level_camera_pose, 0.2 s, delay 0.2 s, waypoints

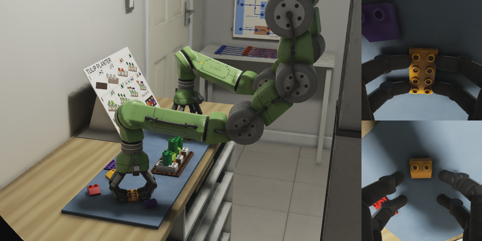R 27 668 1774, 0 100 0, -77 0 -64, 43, tips 18 -29 147, 18 30 147, -18 29 147, -18 -29 146. L -127 715 1310, 0 100 0, -98 0 -19, 26, tips 19 22 129, 18 -20 130, -18 -21 130, -18 21 130. Base. Camera 724, 0 34 94, 100 -1 0
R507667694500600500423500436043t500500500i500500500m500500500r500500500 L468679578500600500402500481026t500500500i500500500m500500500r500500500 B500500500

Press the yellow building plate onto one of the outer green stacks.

Rt500499500 L468674577500600500402500481011t500493497i500514494m500514493r500484492 B500499500
